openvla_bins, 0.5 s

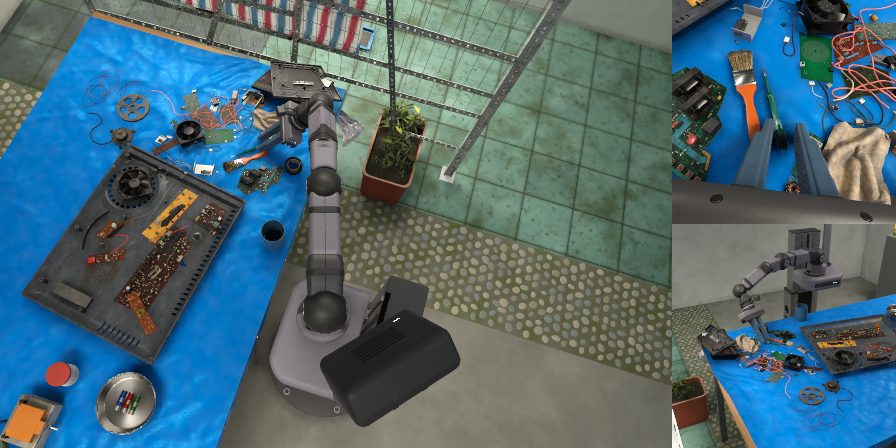R -235 -259 1560, -71 28 65, -7 -94 33, 25. Camera 2151, 7 -34 -94

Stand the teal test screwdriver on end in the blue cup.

126 129 130 128 128 128 49
